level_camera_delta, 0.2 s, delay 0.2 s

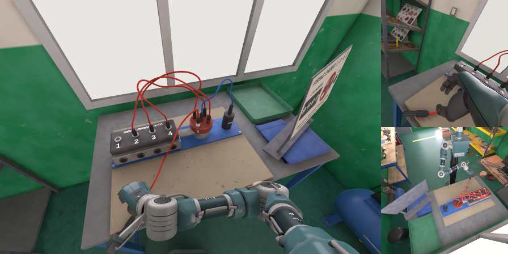R -209 550 145, -35 94 -2, -61 -21 76, 32, tips 15 23 124, 24 70 125, 6 70 125, -10 40 66, -22 39 59. Base. Camera 681, 0 74 67, 100 0 0

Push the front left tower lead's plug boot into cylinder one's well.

R480546472497470483499t500500500i500501500m500500500r500500500l500500500 B500500500
